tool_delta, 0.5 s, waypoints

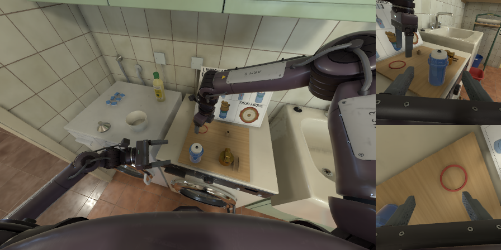R 75 522 412, -4 100 7, 63 -3 77, 83. L -90 486 245, 97 14 20, 21 0 -98, 85. Base. Camera 620, 0 78 63, 100 0 0

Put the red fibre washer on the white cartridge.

R515541554505492470500 L500500500 B500500500
